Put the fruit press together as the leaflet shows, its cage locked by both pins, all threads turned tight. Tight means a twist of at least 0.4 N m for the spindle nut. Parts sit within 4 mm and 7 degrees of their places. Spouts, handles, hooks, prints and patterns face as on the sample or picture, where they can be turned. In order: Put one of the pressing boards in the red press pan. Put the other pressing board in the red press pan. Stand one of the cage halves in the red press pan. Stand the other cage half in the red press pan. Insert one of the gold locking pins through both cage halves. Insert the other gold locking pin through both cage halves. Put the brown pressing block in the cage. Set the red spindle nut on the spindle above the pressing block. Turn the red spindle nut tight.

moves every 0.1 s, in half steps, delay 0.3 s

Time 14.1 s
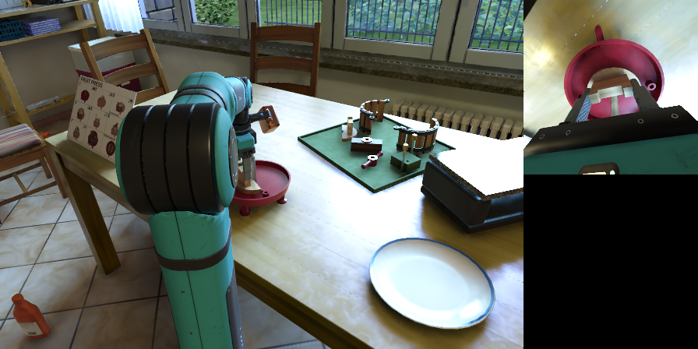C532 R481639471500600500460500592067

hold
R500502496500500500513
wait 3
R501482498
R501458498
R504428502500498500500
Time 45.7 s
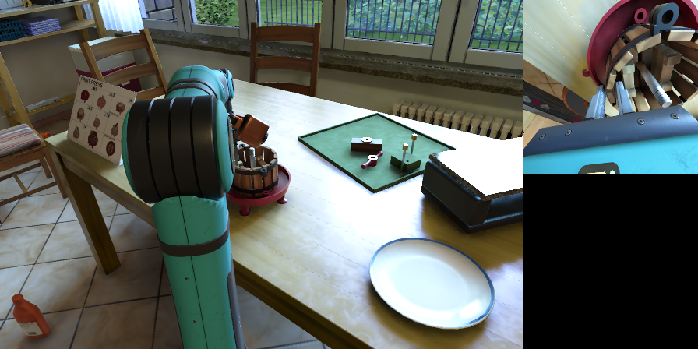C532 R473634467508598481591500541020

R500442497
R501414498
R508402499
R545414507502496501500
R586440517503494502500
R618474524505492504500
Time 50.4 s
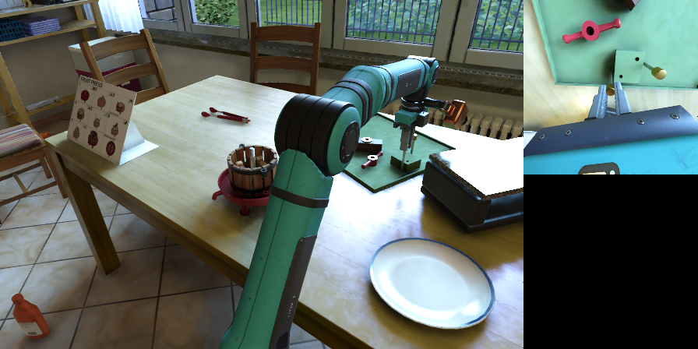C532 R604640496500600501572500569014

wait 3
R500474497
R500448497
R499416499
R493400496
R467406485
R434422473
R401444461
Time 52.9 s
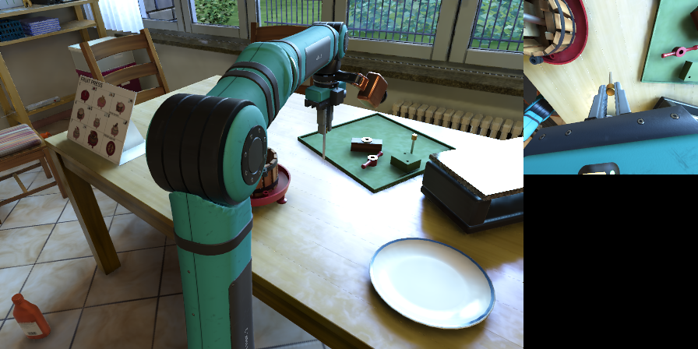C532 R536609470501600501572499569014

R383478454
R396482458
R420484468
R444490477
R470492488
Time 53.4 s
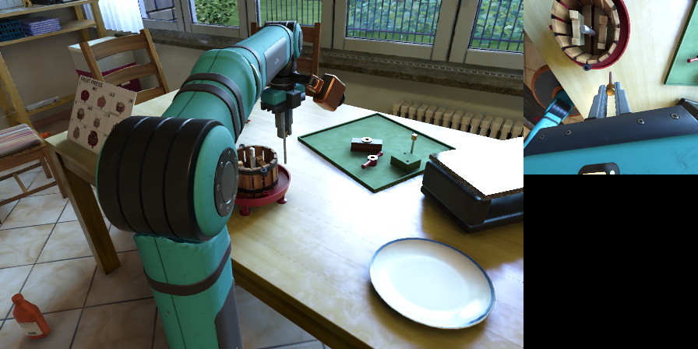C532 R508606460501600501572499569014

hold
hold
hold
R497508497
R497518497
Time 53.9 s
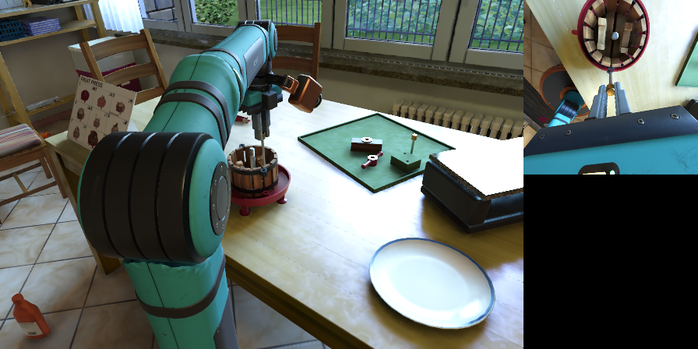C532 R497604455500600500572500569014

R497524497
R500524497
R500524497
R500526497
R500538497
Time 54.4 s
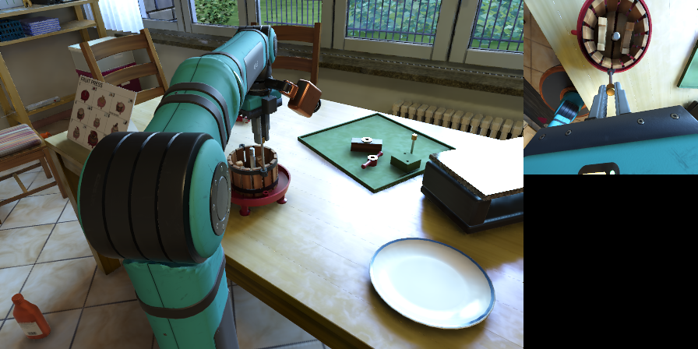C532 R496607455500600500572500569014

R500552497
R500562497
R500562497
R500550497
R500538497
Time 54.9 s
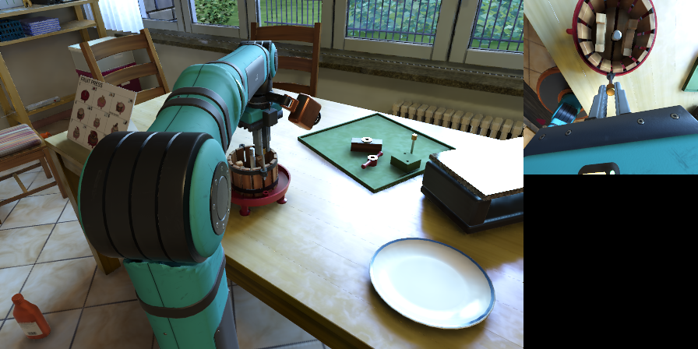C532 R496614455500600500572500569014

R498528496
R498522496
R500512497
R500504497
hold
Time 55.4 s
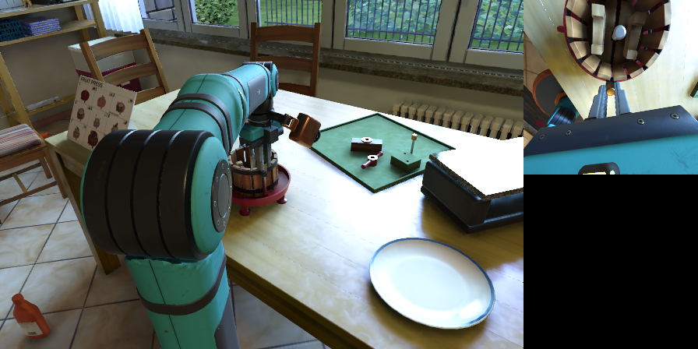C532 R496626455500600500572500569014

hold
R500500497501500499514
hold
hold
R499498499500500500500
R499482499
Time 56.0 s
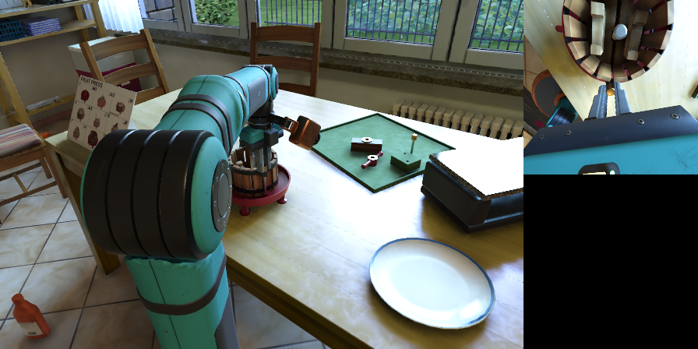C532 R496628455500600501572499569025

R499458499
R521444507500498500500
R557448524500496500500
R596468542500492500500
R615488554500490500500
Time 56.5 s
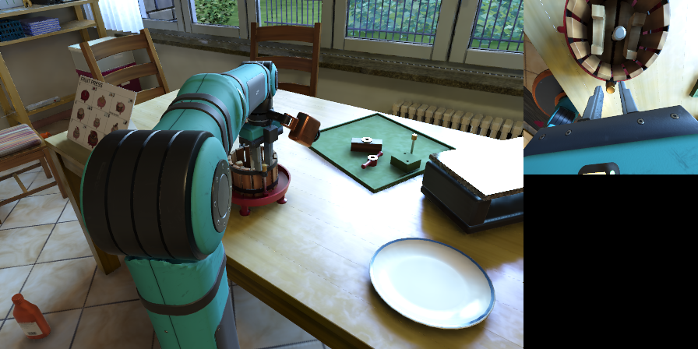C532 R496625455500600501572499569028

R623500555500490500506
R624508556500490500500
R626510555501490499500
R626510555500490497500
R626510554500490497500
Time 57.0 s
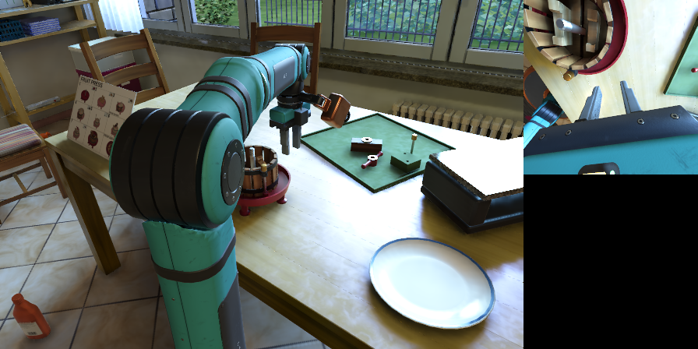C532 R518619465500600500567500574034

R625510556502490499500
R625512557502490499500
R625510556502490499500
R626512557499490498500
R625510556500490500500
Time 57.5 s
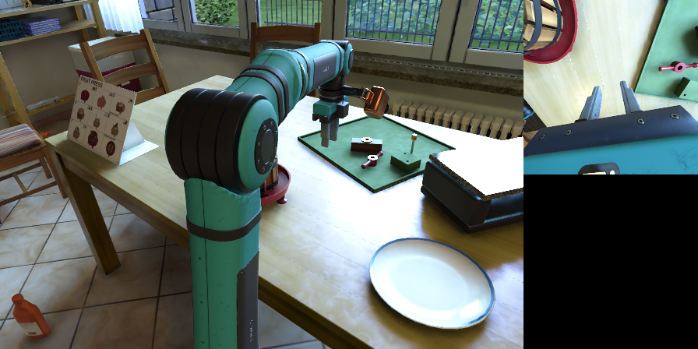C532 R546622478500600500562500579034

R624510555502490499500
R626510554502490499500
R624510553501490497500
R626510556499490498500
R624510557502490499500
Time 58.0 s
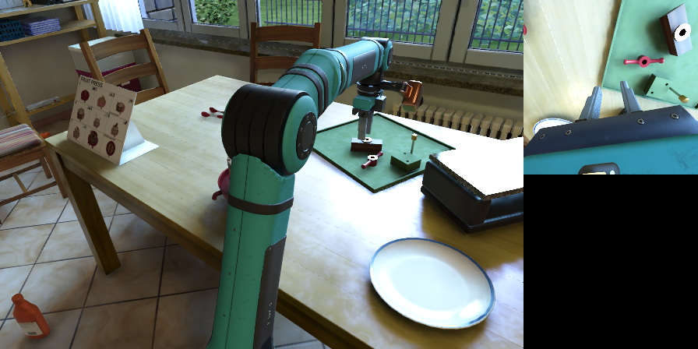C532 R573625491499600500555500583034

R625512555502490499500
R619514553502490499500
R611518550500490500500
R590522540500492500500
R563524525
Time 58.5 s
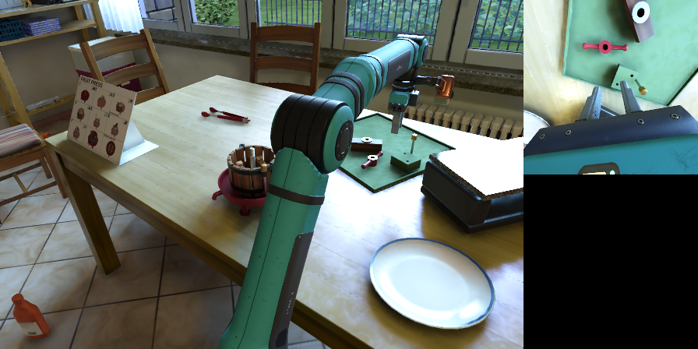C532 R601628504500600500548500588034

R534518514502498499500
hold
hold
hold
hold
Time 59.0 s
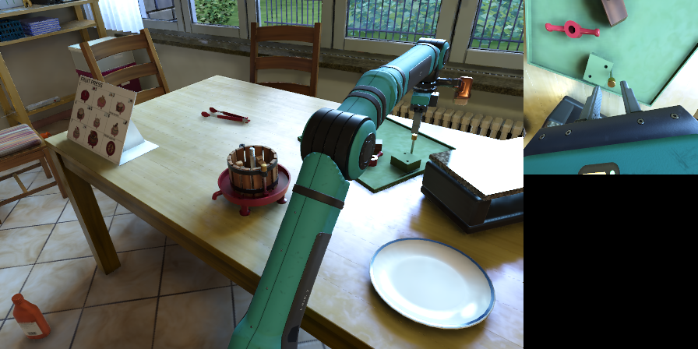C532 R617633511500600500544500590034

hold
R498514496
R498530496499500498500
R498538496
R498532496
R498518496
hold
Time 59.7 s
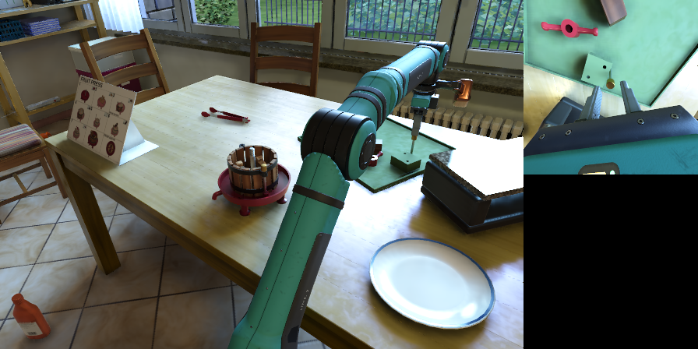C532 R617635511500600500544500590034

hold
R499496498500500500473
hold
hold
R501498497
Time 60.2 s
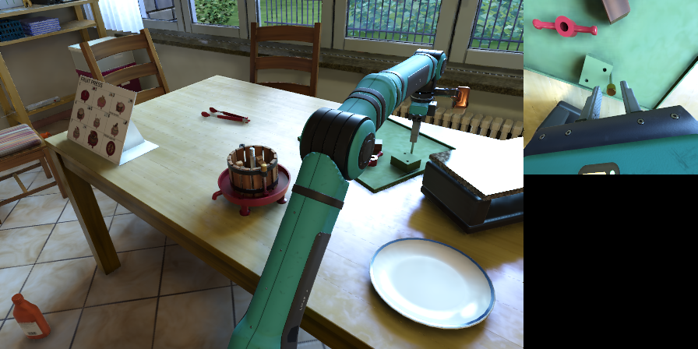C532 R617640511501600500544500590034

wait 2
R499472498
R499446498
R498414496
R494400496
R465406492
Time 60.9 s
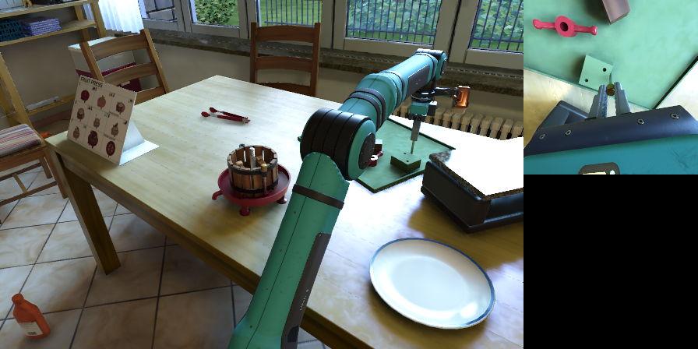C532 R617640511500600500544500590014

R429422488
R394442483
R378458482
R371470481
R368476479
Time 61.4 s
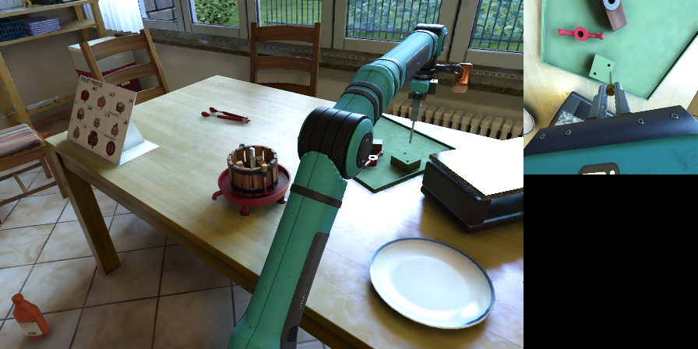C532 R612621511500600500544500590014

R368478479
R368478479
R368478479
R368478479
R368478479
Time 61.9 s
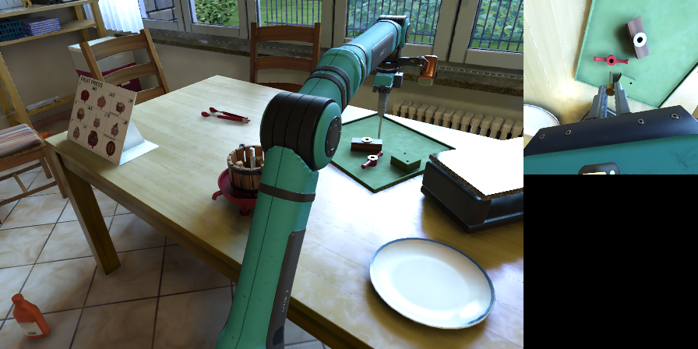C532 R584615507501600500544500590014

R368478479
R368478479
R368476479
R368476479
R368478479
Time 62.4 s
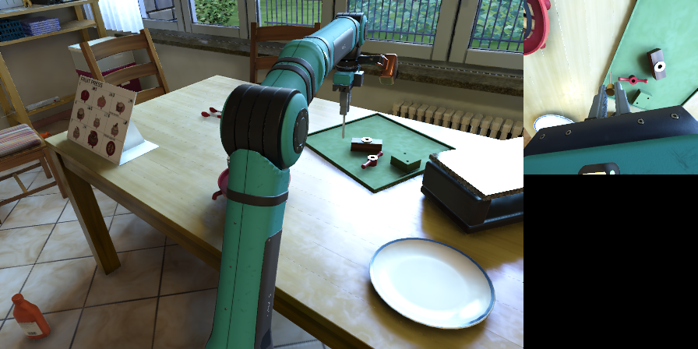C532 R555611503501600500544500590014

R367478478
R368478479
R368478479
R368478479500498500500
R368480479
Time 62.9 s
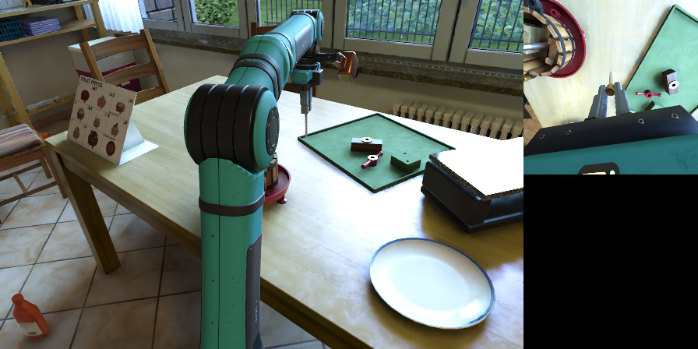C532 R526607499501600500544500590014

R369480480
R376486480
R389494483
R417502488
R447508491
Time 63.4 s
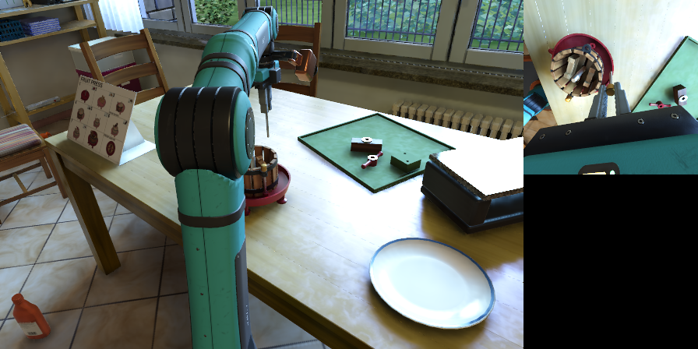C532 R500603495502600500544500590014

R473508495
hold
hold
hold
R501508497498500501500
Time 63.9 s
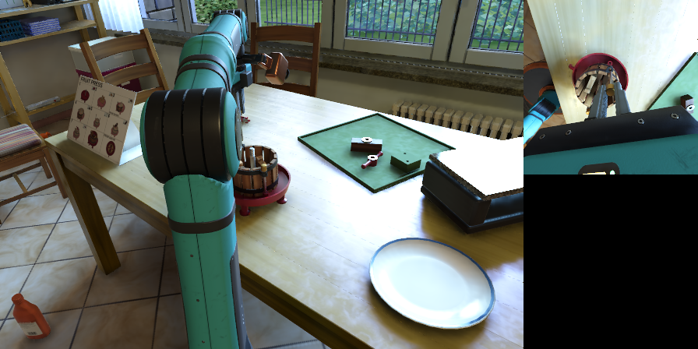C532 R480603493501600500544500590014

R501518497
R501526497
R498524496
R498522496
R498526496
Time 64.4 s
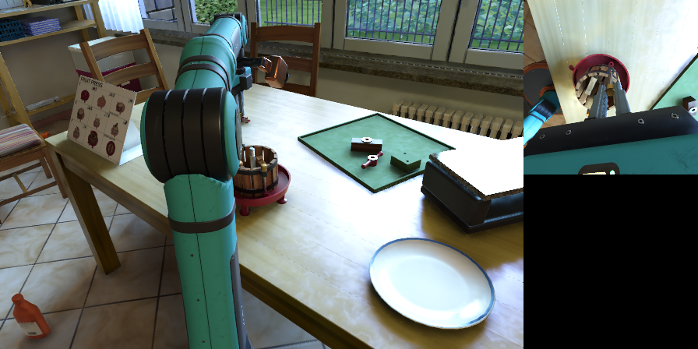C532 R480606493501600499544501590014

R499538498
R501552497
R498562496
R498562496
R498550496
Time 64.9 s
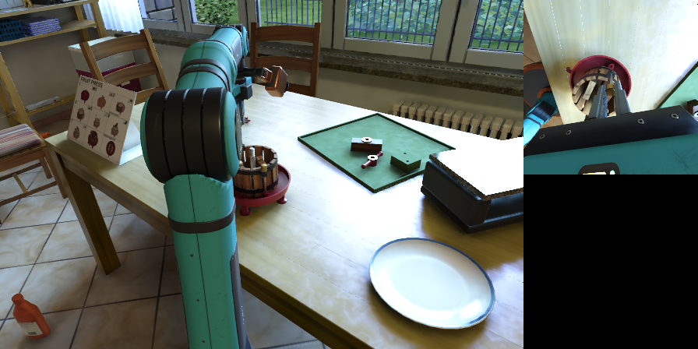C532 R479613493501600499544501590014

R500538496
R501526497
R501520497
R499512498
hold
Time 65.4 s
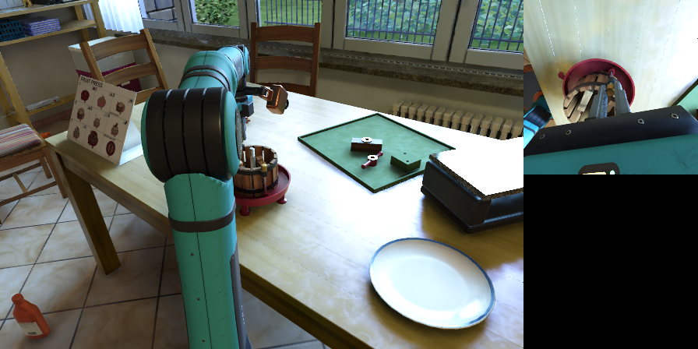C532 R479625493501600499544501590014

hold
R498500496500500500514
hold
hold
hold
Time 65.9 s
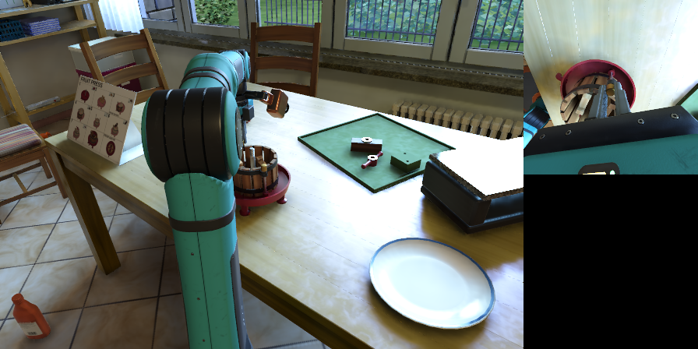C532 R480628493501600499544501590016

R499492498
R499472498
R504448500
R528440509
R559450521501498502500
R590480533501496502500
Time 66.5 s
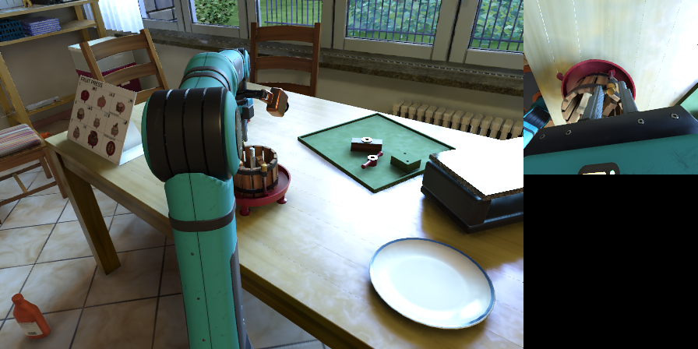C532 R479626493501600499544501590028

R612506540500494500500
R621526545500492500500
R623532547500492500522
R623534546502494499500
R624534545502494499500
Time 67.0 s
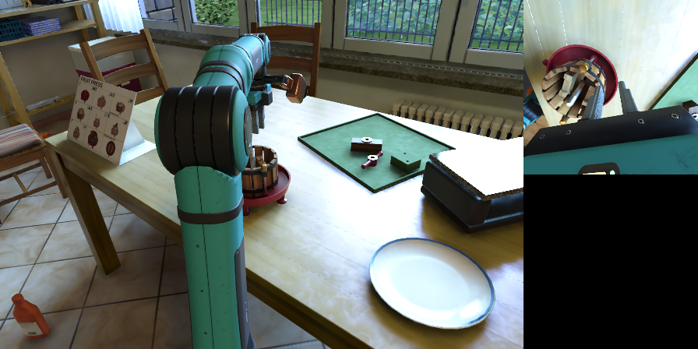C532 R493619498500600499542501591028

R623534546502494499500
R623534547502494499500
R622534546501494497500
R623534544501494497500
R622534546501494497500
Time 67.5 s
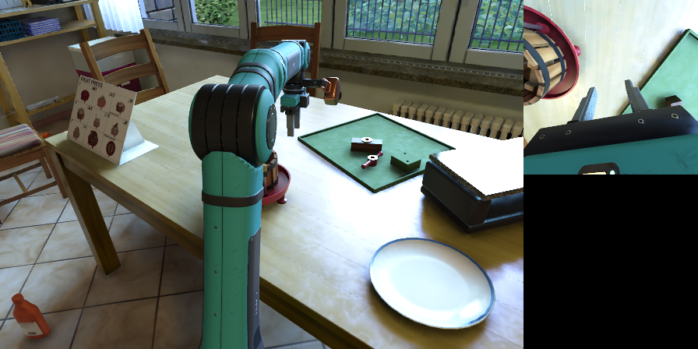C532 R523628510499600499536501593050

R623534547502494499500
R622536546502494499500
R623536545502494499500
R623534545502494499500
R622532545500494500500
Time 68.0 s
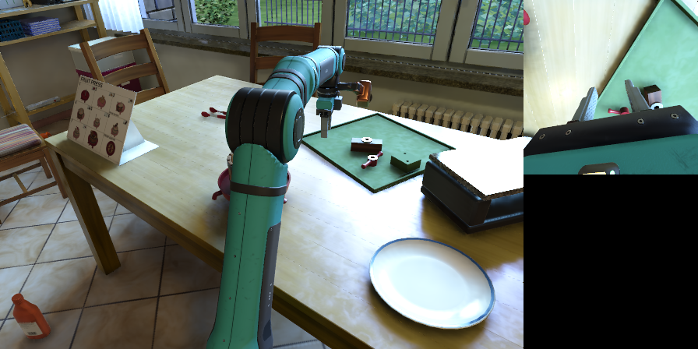C532 R547635519500600499532501595050

R616532543500494500500
R604530539
R579522529501496498500
R554512520
R527504509
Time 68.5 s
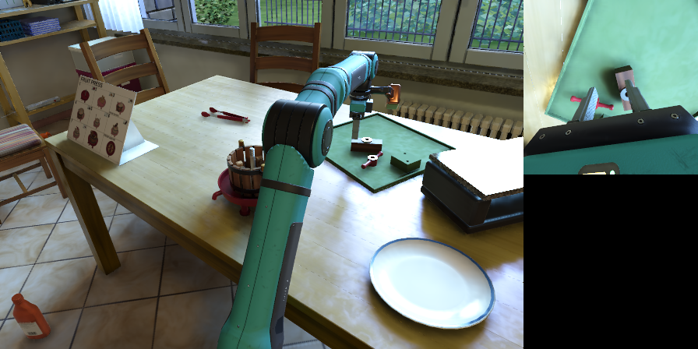C532 R577644531499600499527501596050

R511500503
hold
hold
hold
hold
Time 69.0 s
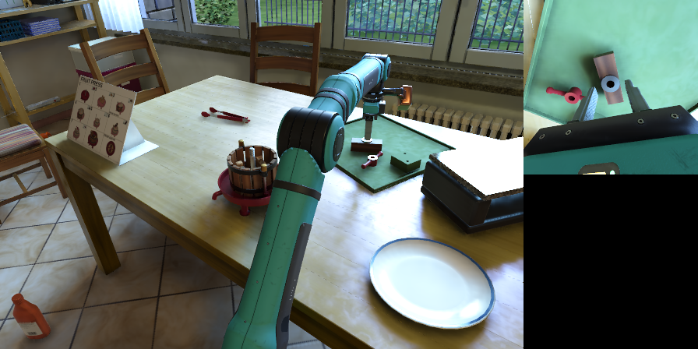C532 R586647535500600500526500597050

hold
hold
R499494498
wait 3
R497512497501498502500
R497528495
R497544495
R499548496
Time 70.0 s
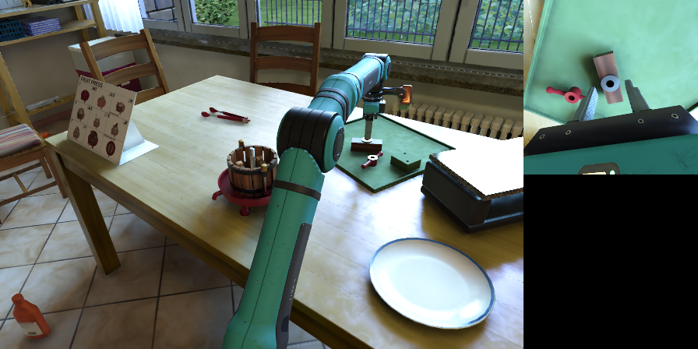C532 R586647535500600500526500597050

R499540496
R499528498
R499514498
hold
R499498498
